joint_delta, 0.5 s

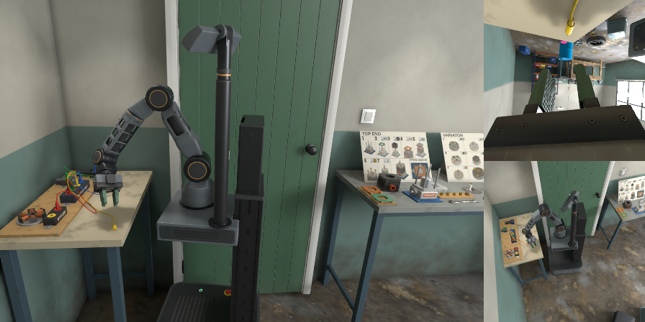R joints -10 20 124 49 66 22, 357 182 98, -36 64 -68, -75 -63 -19, 30. Torso joints 483. Base. Camera -180 1186 631, 4 -95 -32, -100 -6 5

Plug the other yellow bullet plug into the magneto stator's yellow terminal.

R498573535632523519500 B500500500
